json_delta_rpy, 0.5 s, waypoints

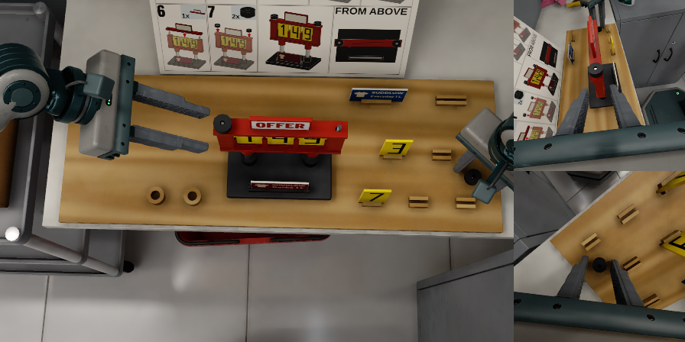R 564 -334 25, 0 0 -100, 71 71 0, 42. L 587 96 177, 0 -74 -67, -100 0 0, 40. Base. Camera 314 -18 1040, 24 3 -97, 3 -100 -3

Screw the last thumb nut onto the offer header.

{"right": {"position": {"x": -0.1, "y": 1.4, "z": 6.9}, "rotation": {"roll": -0.3, "pitch": -0.3, "yaw": 0.0}, "grip": 0.00}, "left": {"position": {"x": -0.1, "y": 0.0, "z": 0.1}}, "base": {"forward": -0.1, "left": 0.0, "turn_left": 0.0}}
